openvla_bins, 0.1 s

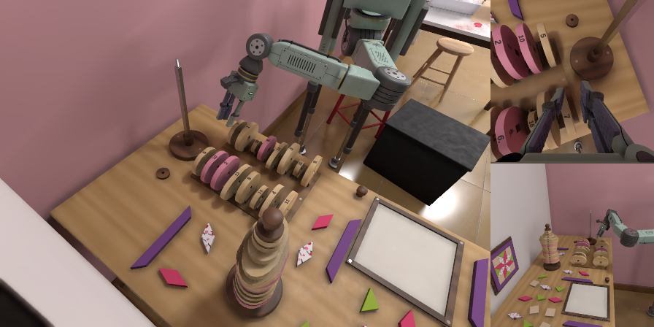R -60 -150 882, -42 73 54, -60 -67 44, 28. Base. Camera 695, 6 -65 -76

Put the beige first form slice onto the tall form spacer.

140 128 126 140 131 111 59 128 128 128
